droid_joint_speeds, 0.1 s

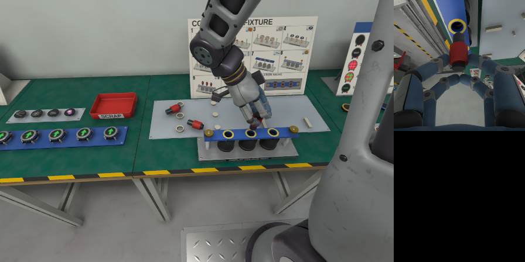R joints -18 16 129 -38 62 56, 648 -28 177, -12 -61 -78, 98 -19 1, 26, tips 19 -21 146, 18 21 146, -18 7 142, -18 -6 142. Torso joints 384. Base. Head -4 51. Camera 298 185 546, 63 -4 -78, -7 -100 0

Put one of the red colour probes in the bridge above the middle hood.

[0.02, 0.02, 0.00, -0.02, -0.01, -0.04, 0.91, 0.000, 0.000, 0.000, 0.000, 0.000, 0.000, 0.000, 0.000, 0.000, 0.000, 0.000, 0.000, 0.000, 0.000, 0.000, 0.00, 0.00, 0.00]
